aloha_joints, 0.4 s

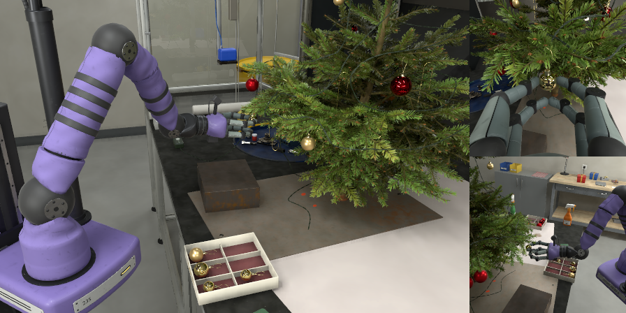R joints -71 28 17 120 40 -60 63, 246 607 311, 60 79 -14, 80 -61 0, 25, tips 18 -20 147, 18 21 146, -18 8 143, -18 -7 143. Torso joints 547. Camera 834 -524 767, -45 80 -40, 87 49 0
[-1.233, 0.490, 0.303, 2.101, 0.702, -1.048, 1.093, 0.20, 0.018, -0.020, 0.147, 0.018, 0.021, 0.146, -0.018, 0.008, 0.143, -0.018, -0.007, 0.143, 0.547]

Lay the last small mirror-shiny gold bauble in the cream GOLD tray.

[-1.199, 0.388, 0.341, 2.263, 0.561, -1.033, 1.194, 0.08, 0.018, -0.010, 0.143, 0.018, 0.006, 0.141, -0.018, 0.007, 0.142, -0.018, -0.006, 0.142, 0.547]
